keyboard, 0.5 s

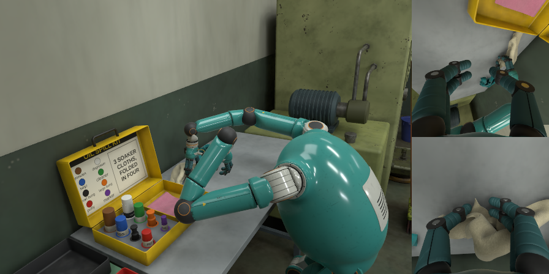R -108 775 1472, -2 100 -4, -49 -5 -87, 30, tips 0 -24 146, 12 23 146, -12 23 146. L 11 628 1229, -18 82 55, -89 -37 27, 32, tips 0 25 146, 12 -24 146, -12 -24 146. Base. Camera 1643, -2 37 93, 100 6 0

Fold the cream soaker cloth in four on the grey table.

R> x13 thumb 0 8 0 index 0 -6 0 middle 0 -8 0 L> x1
